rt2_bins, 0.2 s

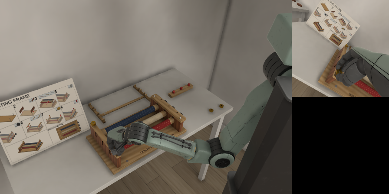R 132 551 947, 3 4 -100, 76 65 5, 13, tips 16 41 148, 31 71 149, 7 74 149, -13 51 68. Base. Camera -599 398 1871, 77 4 -63, 8 -100 4

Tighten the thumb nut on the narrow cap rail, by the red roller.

0 128 128 128 127 128 128 235 116 105 137 130 138 132 129 141 134 128 128 128 128 128 128
